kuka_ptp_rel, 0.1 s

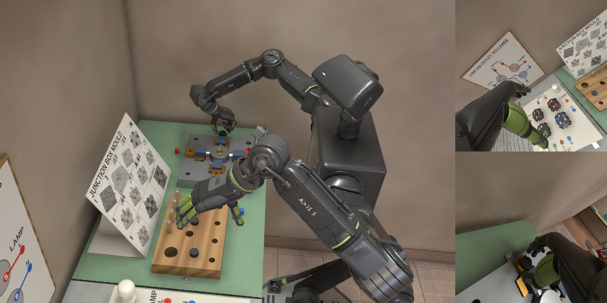R joints 101 56 -119 86 -84 107 -3, 407 -427 96, 1 0 -100, -86 -51 -1, 37, tips 15 20 124, 24 73 125, 7 72 126, -10 40 66, -21 39 60. L joints 12 115 31 102 112 -89 23, 352 389 471, 0 0 -100, -100 0 0, 96, tips 15 12 123, 21 -106 124, 4 -106 125, -13 -107 122, -28 -104 102. Torso joints 420. Base. Camera 278 1019 1173, 6 -77 -63, -99 -10 3

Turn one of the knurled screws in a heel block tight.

R: PTP_REL {A1 -0.51, A2 -0.14, A3 -0.01, A4 -0.35, A5 0.11, A6 -0.25, A7 0.00}
R: GRIP(37.3)
